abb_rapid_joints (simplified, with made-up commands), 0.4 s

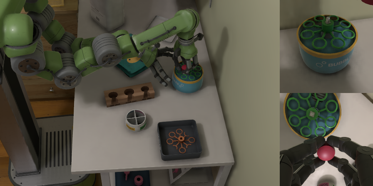R joints -8 44 57 10 127 136 -167, 669 -122 156, 7 -2 -100, 55 -83 6, 2, tips 19 -9 146, 18 9 146, -18 9 147, -18 -10 146. L joints -26 0 23 97 154 67 -101, 634 -46 76, 83 -29 -47, -33 -94 1, 126, tips 18 88 138, 18 -87 138, -18 -88 138, -18 88 138. Torso joints 614. Base. Camera 338 -1174 1350, 8 62 -78, 99 -13 1
T_ROB_R: MoveAbsJ [-8.1,44.3,56.7,10.0,126.9,136.0,-167.0], v10, fine, tool0;
T_ROB_R: g_MoveTo 1.8;
T_ROB_R: Set_thumb [18.7,-9.0,145.9];
T_ROB_R: Set_index [18.4,8.8,146.2];
T_ROB_R: Set_middle [-18.4,8.9,146.5];
T_ROB_R: Set_ring [-18.4,-9.9,146.1];
T_ROB_L: MoveAbsJ [-26.4,-0.1,22.7,96.7,154.3,67.1,-100.7], v10, fine, tool0;
T_ROB_L: g_MoveTo 126.1;
T_ROB_L: Set_thumb [18.4,88.2,137.7];
T_ROB_L: Set_index [18.4,-87.3,138.0];
T_ROB_L: Set_middle [-18.4,-88.2,137.5];
T_ROB_L: Set_ring [-18.4,88.4,137.7];
Set_torso [613.7];
Set_base [0.0,0.0,0.0];

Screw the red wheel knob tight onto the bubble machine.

T_ROB_R: MoveAbsJ [-11.3,69.5,21.6,11.9,134.3,128.5,-164.1], v400, fine, tool0;
T_ROB_R: g_MoveTo 2.7;
T_ROB_R: Set_thumb [18.1,-8.6,146.3];
T_ROB_R: Set_index [18.4,8.9,146.7];
T_ROB_R: Set_middle [-18.4,9.2,146.7];
T_ROB_R: Set_ring [-18.4,-10.0,146.1];
T_ROB_L: MoveAbsJ [-26.5,-0.2,23.0,96.9,153.9,67.8,-100.8], v10, fine, tool0;
T_ROB_L: Set_thumb [18.4,88.5,137.8];
T_ROB_L: Set_index [18.4,-87.6,137.9];
T_ROB_L: Set_middle [-18.4,-88.0,137.1];
T_ROB_L: Set_ring [-18.4,88.2,137.3];
Set_torso [611.0];
